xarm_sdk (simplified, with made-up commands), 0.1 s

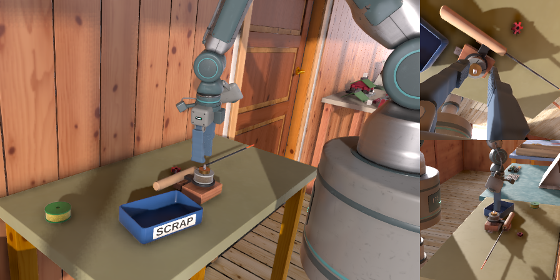R 495 -19 118, 3 -14 -99, 22 -97 14, 40. Camera 1 755 466, 50 -80 -32, -82 -56 11
arm.set_servo_cartesian([495.0, -19.2, 117.8, 171.9, -0.1, 12.8])
arm.set_gripper_position(381)

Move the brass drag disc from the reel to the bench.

arm.set_servo_cartesian([482.4, -14.4, 113.2, 172.1, 0.5, 14.8])
